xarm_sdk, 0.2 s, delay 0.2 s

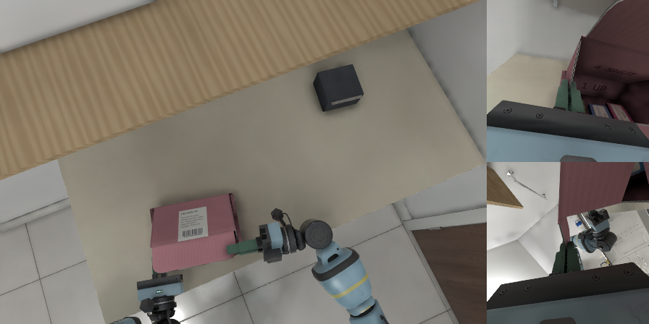R 539 -90 202, -1 100 0, -41 -1 -91, 2. L 577 110 100, 100 -2 -7, -2 -100 -1, 3. Base. Camera 538 -111 1069, 24 -5 -97, -19 -98 1
right.set_servo_cartesian([538.7, -90.0, 201.7, -90.2, 24.0, 0.3])
right.set_gripper_position(14)
left.set_servo_cartesian([577.1, 109.5, 100.2, -171.5, -85.8, -9.5])
left.set_gripper_position(22)
base.move(0.0, 0.0, 0.0)

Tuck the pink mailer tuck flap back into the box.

right.set_servo_cartesian([536.9, -91.4, 193.6, -90.4, 14.8, 0.6])
right.set_gripper_position(2)
left.set_servo_cartesian([578.1, 111.5, 100.0, -171.0, -85.6, -9.9])
left.set_gripper_position(0)
base.move(0.0, 0.1, 0.0)
